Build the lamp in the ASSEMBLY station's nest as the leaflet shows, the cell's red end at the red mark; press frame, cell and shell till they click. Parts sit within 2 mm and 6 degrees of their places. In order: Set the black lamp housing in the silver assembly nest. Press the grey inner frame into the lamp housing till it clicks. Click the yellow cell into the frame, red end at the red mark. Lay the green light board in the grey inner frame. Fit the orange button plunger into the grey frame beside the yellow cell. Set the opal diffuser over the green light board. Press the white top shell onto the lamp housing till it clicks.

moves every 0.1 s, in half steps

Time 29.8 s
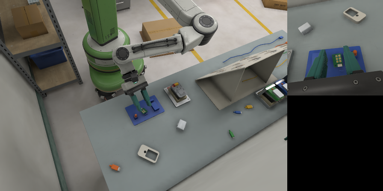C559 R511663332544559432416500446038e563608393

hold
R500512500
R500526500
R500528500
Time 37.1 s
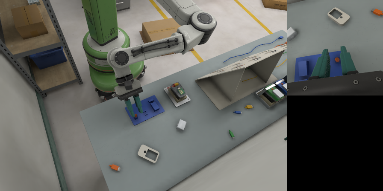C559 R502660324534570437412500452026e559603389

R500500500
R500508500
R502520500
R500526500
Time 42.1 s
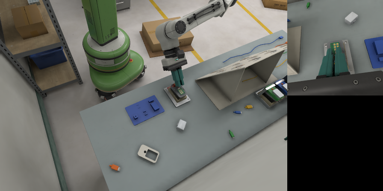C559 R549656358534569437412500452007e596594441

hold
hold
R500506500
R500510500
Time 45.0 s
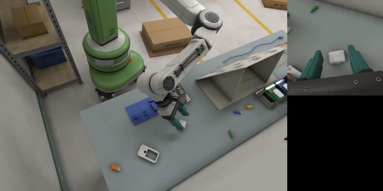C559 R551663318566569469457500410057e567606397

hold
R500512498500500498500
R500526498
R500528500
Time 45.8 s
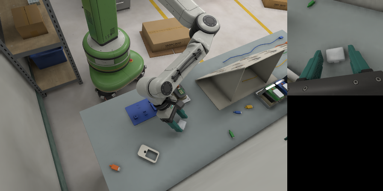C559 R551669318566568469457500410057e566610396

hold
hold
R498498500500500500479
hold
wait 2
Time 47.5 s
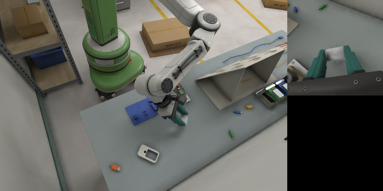C559 R551660321570568479471500404041e565606395

R502454543500462500500e493452487
R502462553500462500500e493450489
R501466557502462500500e494450491
R501472559502462500500e499454494
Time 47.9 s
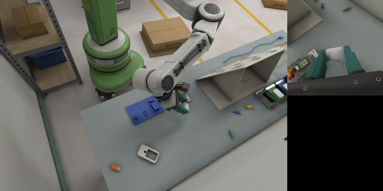C559 R552652332573568499498500400041e564596392

R502474561500462500500e497448497
R502474561500462500500e496436499
R500476562502462501500e497438503
R498478562502460501500e499454504
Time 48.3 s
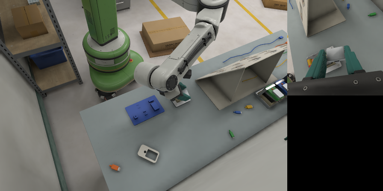C559 R552647345571568519525500403041e563584392

R498492562500460500500e501468506
R499508556500464500500e503482505
R500524537500474500500e498496499
R500530516500484502500e492500494
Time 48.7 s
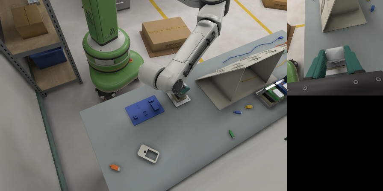C559 R552650354565568534547500411041e563579393

R499522504e492500494
hold
hold
hold
R500506498
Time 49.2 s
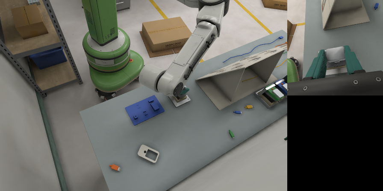C559 R552652355564568535548500412041e563579393

R498510499e490498492
R498512500e488490493
R500510500e490490494
R500512500500500500500e493494496
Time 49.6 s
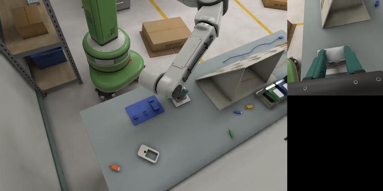C559 R551654354564568535548500412041e561578391

R500510500e490494494
R500508500e491490496
R500506500e493492497
R500504500e495496497
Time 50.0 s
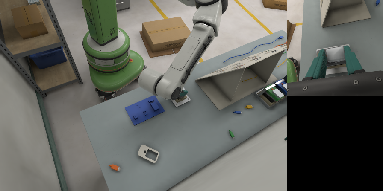C559 R551656354564568535548500412041e559577390

hold
hold
hold
R500502500500500500510
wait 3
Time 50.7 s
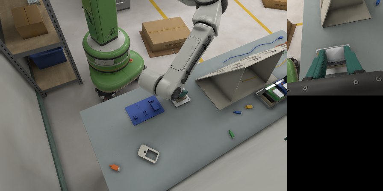C559 R551656354564568535548500412042e559576390

hold
hold
R497486497500504500500
R495464489500508500500
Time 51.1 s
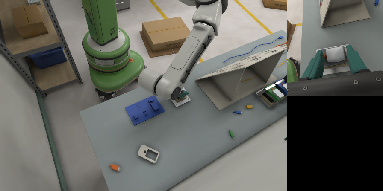C559 R551655354565568534546500411051e559576390

R484458467500516498500
R469474435500526498500
R455494412500534500525e440502463
R453508404500536500500e431510459
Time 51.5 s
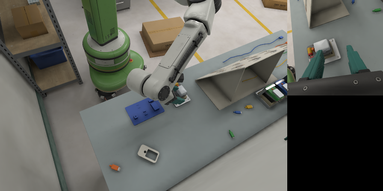C559 R544650339570568521528500404051e551573386

R451514403500538498500e432516462
R451518403500538498500e430520465
R449518403500538498500
R448518401500538500500
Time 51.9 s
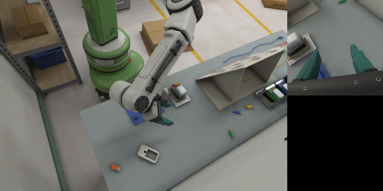C559 R533654319574567501501501400072e536578378

R448518401498538500500
R448516401498536499500
R449520403498536499500e430530483
R450524409498536500500
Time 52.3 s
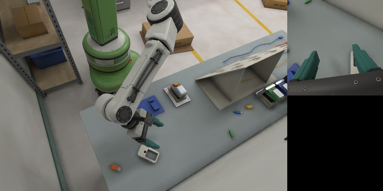C559 R522658298572567482476500403076e521585374

R460530423498534500500
R471542445500528498500
R484538467500520498500
R492520485
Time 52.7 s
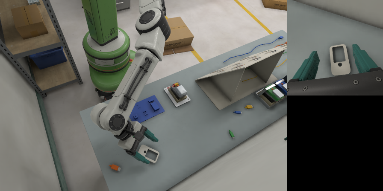C559 R517665288569566470459501409076e513593372

hold
hold
hold
hold
R500510498498500500484
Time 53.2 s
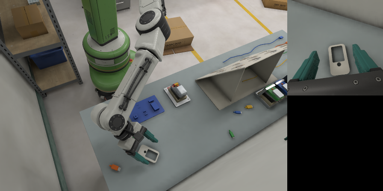C559 R517665288569566469459500409076e513593372

R499522494
R497528495
R498526499
R500518500
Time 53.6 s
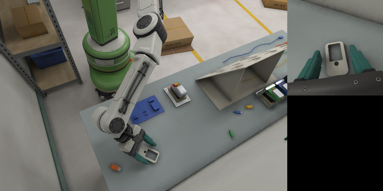C559 R517670287568566469459500409060e510598372

R500510500
hold
R500500500
R500500500500500500460
R500500500500500500460
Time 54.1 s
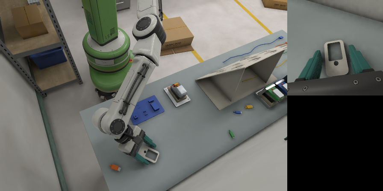C559 R517672287568566469459500409060e510599372

R500498500500500500460
hold
R500498502500500500460
R498500500500500500460
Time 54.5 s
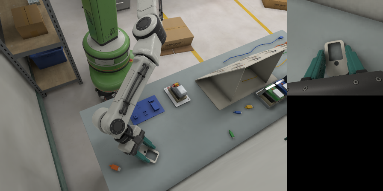C559 R517672287568566469459500409045e510599372

R500500500500500500490
R500500500500500500490
R500500500500500500490
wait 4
R501474504500504500500
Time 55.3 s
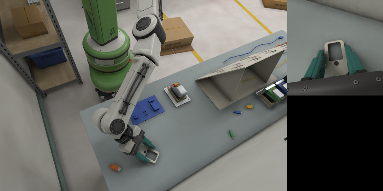C559 R517672287568566469459500409045e510599372

R504450509500508500500
R517438527500512500500e565422505
R525448546500514502500
R536458566502518501500
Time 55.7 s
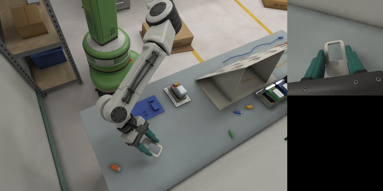C559 R519661292565566463451499413045e523584374

R541470579502520500500
R543478589502520500500
R544480590502520500500e596450552
R546480590500520500500e604468560
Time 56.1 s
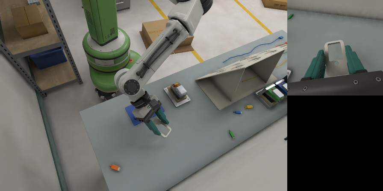C559 R528655310559566453438500421045e544570383

R545478588500520500500e599474565
R543478587500520500500e594480571
R543480587502522500500e592486579
R545480588500522500500e593494589
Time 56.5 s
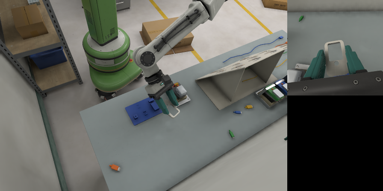C559 R538651328551566445426500432045e565565399

R543480589500520500500e592504598
R543482587500520500500e581502602
R542484583500520500500e575504612
R535498572500518500500e563510602
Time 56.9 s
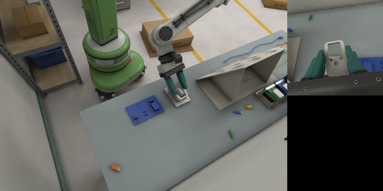C559 R547647347542566438417500444045e583566421

R528516557500516500500e543514578
R514530536500512500500
R506534515
R501524504
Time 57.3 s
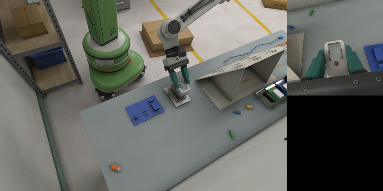C559 R551652355536566434412500452045e590570432

R500510500
hold
hold
R500504500500502500500
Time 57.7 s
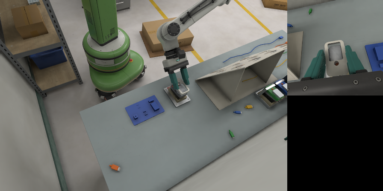C559 R551653355536566434413500452045e590571431

R500510500
R500514500
R500512500
R500512502
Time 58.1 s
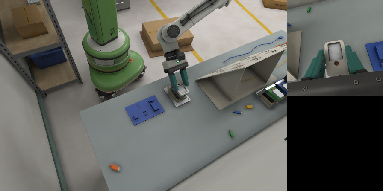C559 R551656355536566434412500452045e590573431

R500512502
R498510500
R500508500
R500510500
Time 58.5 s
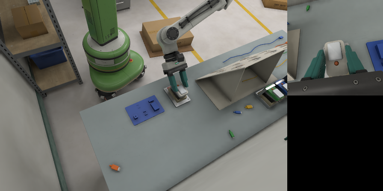C559 R551658355536566434412500452045e590575430

R500510498
R501512498
R501516498
R501520498
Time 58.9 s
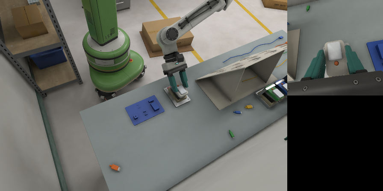C559 R551659355536565433412500452045e590576430

R503520495
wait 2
R501510498
R500502500
R500498500
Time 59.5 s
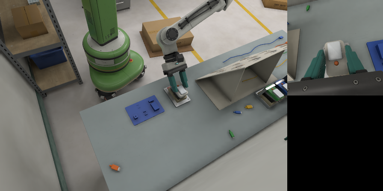C559 R551659355536566434412500452045e590576430

R500494500
R500498500
R500504500
R500506500
